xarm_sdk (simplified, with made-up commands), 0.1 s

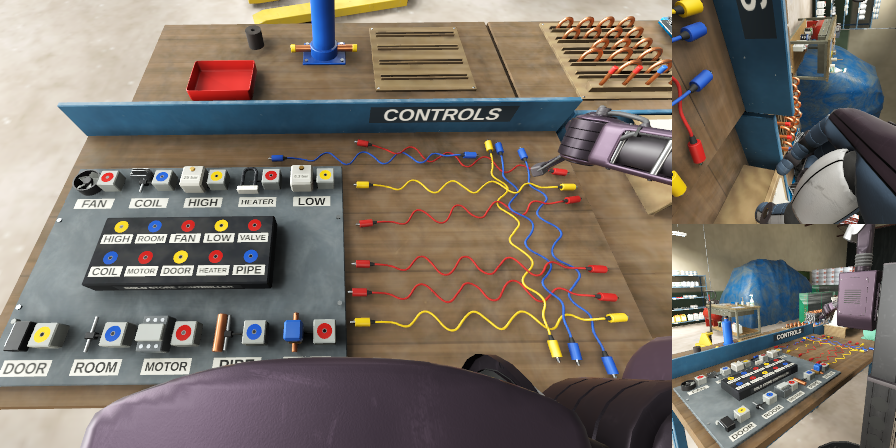R 526 -498 140, -3 -71 -70, 100 -8 5, 16, tips 12 20 104, 13 59 105, 5 37 63, -8 34 56, -18 32 50. Base. Head 0 62. Camera 115 -3 607, 47 0 -88, 0 -100 0
arm.set_servo_cartesian([526.0, -498.5, 140.4, 176.2, 45.3, 82.6])
arm.set_gripper_position(165)
arm.move_thumb(12.3, 19.6, 104.5)
arm.move_index(12.7, 58.9, 105.0)
arm.move_middle(5.1, 36.8, 62.7)
arm.move_ring(-7.9, 33.7, 55.8)
arm.move_little(-18.1, 32.5, 49.6)
base.move(0.0, 0.0, 0.0)
head.move(0.0, 62.1)

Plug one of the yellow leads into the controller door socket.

arm.set_servo_cartesian([527.7, -512.3, 88.8, 178.8, 51.3, 87.2])
arm.set_gripper_position(171)
arm.move_thumb(12.0, 19.0, 103.9)
arm.move_index(12.4, 59.2, 105.1)
arm.move_middle(5.0, 36.9, 63.1)
arm.move_ring(-7.6, 33.7, 55.4)
arm.move_little(-17.9, 32.9, 49.4)
base.move(-0.2, -0.2, 0.0)
head.move(0.1, 62.0)
